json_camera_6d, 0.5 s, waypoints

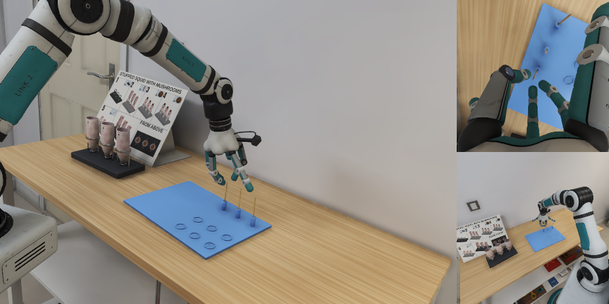R -4 72 1113, 11 92 39, -97 19 -17, 22, tips 0 -19 146, 111 -36 131, 11 16 147, -11 15 147, -111 -36 131. Base. Camera 1372, 11 -94 -34
{"arm": {"position": [-0.004, 0.072, 1.113], "rotation": [0.231, 0.356, -0.905, -0.967, 0.188, -0.173], "gripper": 0.022, "thumb": [0.000, -0.019, 0.146], "index": [0.111, -0.036, 0.131], "middle": [0.011, 0.016, 0.147], "ring": [-0.011, 0.015, 0.147], "little": [-0.111, -0.036, 0.131]}, "base": [0.000, 0.000, 0.000]}

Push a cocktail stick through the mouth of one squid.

{"arm": {"position": [-0.003, 0.088, 1.119], "rotation": [0.231, 0.357, -0.905, -0.967, 0.189, -0.172], "gripper": 0.005, "thumb": [0.000, -0.011, 0.147], "index": [0.113, -0.037, 0.129], "middle": [0.006, 0.009, 0.147], "ring": [-0.006, 0.008, 0.146], "little": [-0.113, -0.037, 0.129]}, "base": [0.000, 0.000, 0.000]}
